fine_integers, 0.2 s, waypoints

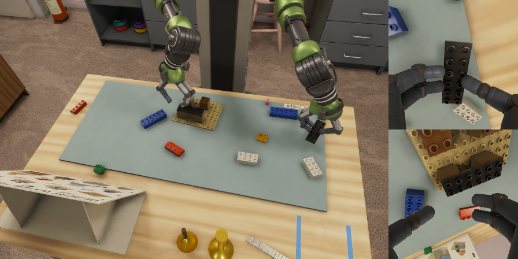R 447 -68 87, 35 14 -93, 26 93 25, 47, tips 0 -33 129, 12 31 131, -12 32 131. L 448 402 56, 0 0 -100, 37 93 0, 21, tips 0 19 129, 12 -19 131, -12 -19 131. Base. Camera 1065 198 816, -57 -20 -80, -24 97 -6
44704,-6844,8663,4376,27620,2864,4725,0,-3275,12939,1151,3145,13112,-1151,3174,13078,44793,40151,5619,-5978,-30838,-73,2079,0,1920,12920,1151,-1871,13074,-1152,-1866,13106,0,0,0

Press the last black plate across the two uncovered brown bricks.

44964,-7716,8621,9118,26507,3775,4718,0,-3331,13005,1152,3104,13101,-1152,3102,13081,43827,34363,6430,-8665,-30180,-121,626,0,1123,12523,1151,-1362,12928,-1151,-1265,12807,-4,1,-1
